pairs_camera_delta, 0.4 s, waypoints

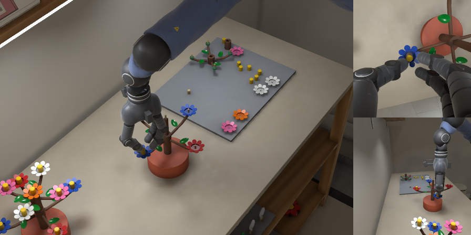R -88 71 1635, 4 70 71, 85 -40 35, 13, tips 0 -19 177, 15 18 178, -15 17 178. Base. Camera 1390, -3 -70 -71

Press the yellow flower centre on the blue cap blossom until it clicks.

position x=+11 y=-6 z=+13 rotation rx=-0.6 ry=-0.4 rz=+0.4 grip=+1 thumb thumb_x=+0 thumb_y=+0 thumb_z=+0 index index_x=+0 index_y=+0 index_z=+0 middle middle_x=+0 middle_y=+1 middle_z=+0 | base forward=+0 left=+0 turn_left=+0.0
